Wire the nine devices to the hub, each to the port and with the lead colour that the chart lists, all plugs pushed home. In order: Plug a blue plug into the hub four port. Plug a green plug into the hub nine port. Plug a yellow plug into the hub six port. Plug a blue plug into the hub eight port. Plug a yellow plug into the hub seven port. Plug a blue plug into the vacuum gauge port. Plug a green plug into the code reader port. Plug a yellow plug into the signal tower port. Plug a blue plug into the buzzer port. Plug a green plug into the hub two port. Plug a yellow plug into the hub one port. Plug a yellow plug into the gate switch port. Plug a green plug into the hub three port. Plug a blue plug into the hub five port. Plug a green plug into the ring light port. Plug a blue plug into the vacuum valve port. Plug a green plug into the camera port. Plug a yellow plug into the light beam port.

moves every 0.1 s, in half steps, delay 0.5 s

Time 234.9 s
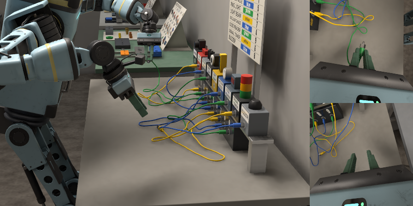C519 R492616557555583505510499401033e386580536 L492629756498584446400500503013e424565820

L523496499500436500500
L524496503500436500500e523508494
L528496503498434501500e537520487
L548500504499426503500e565522475
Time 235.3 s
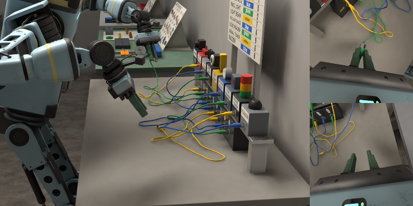C519 R492617557555583505510499401033e386580536 L499628756531584456418500442013e419565822

L574502506498422501500e590512458
L594512507500440500500e591506453
L600512509500466500500
L582512510500486500500
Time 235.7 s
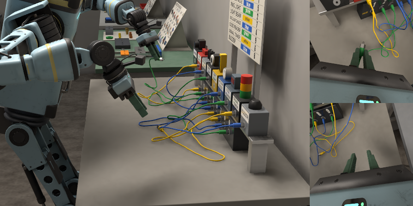C519 R492617557555583505510499400033e386580536 L504627756547585476454500411013e422565821

L555508506500496500500
L527504504
hold
hold
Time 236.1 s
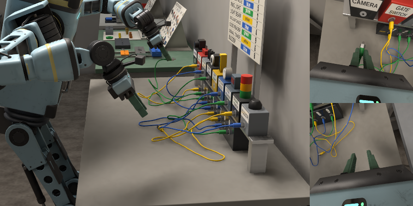C519 R492617557555583505510499400033e386580536 L519628757553585502504500400013e439568813

hold
L511500505
L520500508
L522500507
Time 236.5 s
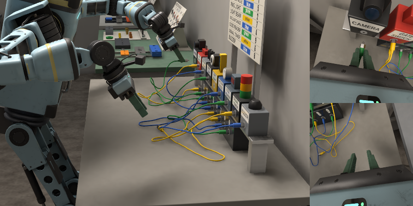C519 R492617557555583505510499400033e386580536 L532630759552585506510500401013e447570807

L522500507
L519500504
L516500502
L514498500
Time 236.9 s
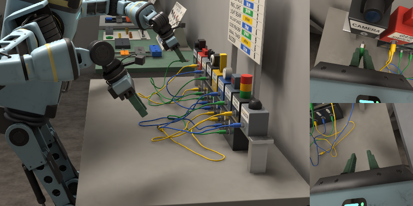C519 R492617557555583505510499401033e386580536 L533630759552585505510500400013e447570807

L513498501
L510498500499498498500
L508498502
hold
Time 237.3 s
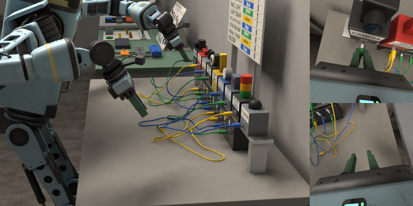C519 R492617557555583505510499400033e386580536 L538630761552585505510500401013e450570805

hold
L513498501
L518498502
L524498503
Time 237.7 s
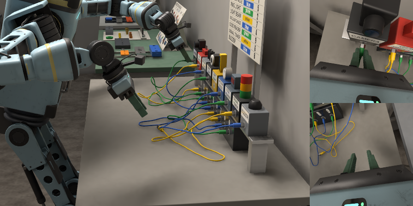C519 R491617557555583505510499401033e386580536 L539630761552585505511500401013e451570804

L527498504e510494490
L521498503
hold
L508498502
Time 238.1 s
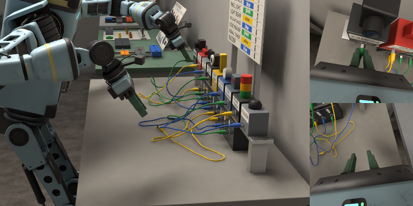C519 R491616557555583505510499401033e386580536 L539630761551586505511500401013e451570804

L498498501
L496498501
hold
hold
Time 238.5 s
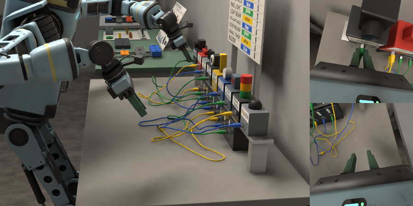C519 R491616557556583505510499401033e386580536 L541630761551586505511500401013e452569803

hold
L500500500
hold
hold
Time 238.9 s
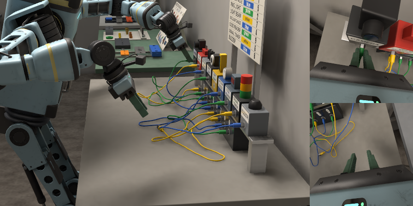C519 R492617557555583505510499400033e386580536 L541630761552585505511500401013e451570804

hold
L498500501500500500513
hold
hold
hold
